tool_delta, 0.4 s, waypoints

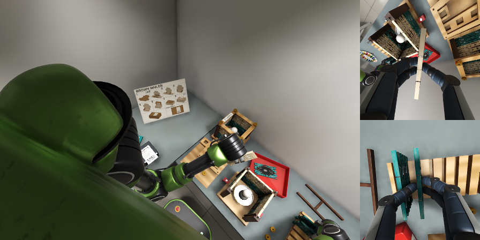R 664 916 -45, 13 98 -15, -75 0 -66, 7, tips 0 -13 145, 12 11 147, -12 11 147. L 278 672 260, 45 89 -11, -2 13 99, 1, tips 0 9 145, 12 -9 146, -12 -9 146. Base. Camera 993, 0 82 58, 100 0 0

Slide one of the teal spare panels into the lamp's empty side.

R500500500500500500493t500528483i500477488m500477488 L500500500500500500499t500468480i500532479m500533478 B500500500
